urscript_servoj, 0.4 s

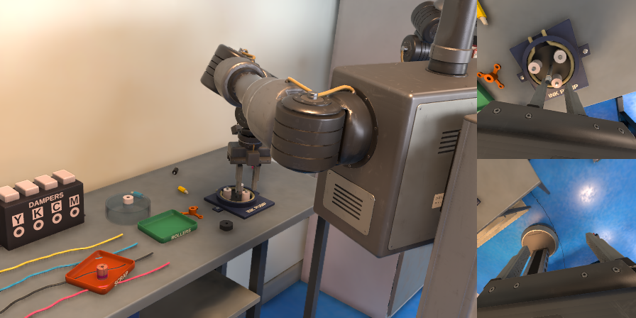R joints -34 142 25 126 -48 21 162, 427 -352 249, 0 0 -100, 0 -100 0, 110. L joints 91 -7 -116 56 -68 15 139, 599 20 61, 0 0 -100, -29 -96 0, 32. Torso joints 789. Base. Camera -562 768 700, 79 -49 -38, -50 -86 8
servoj([-0.5923, 2.4867, 0.4343, 2.2031, -0.8361, 0.3648, 2.8216]) # right
rq_move(0) # right
servoj([1.5952, -0.1205, -2.0332, 0.9849, -1.1863, 0.2687, 2.4253]) # left
rq_move(180) # left
set_torso([0.789])
set_base([0.000, 0.000, 0.0000])

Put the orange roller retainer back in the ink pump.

servoj([-0.5987, 2.4925, 0.4377, 2.2011, -0.8340, 0.3636, 2.8264]) # right
servoj([1.7098, 0.0134, -1.9875, 1.1586, -1.2398, 0.2898, 2.4370]) # left
rq_move(166) # left
set_torso([0.790])
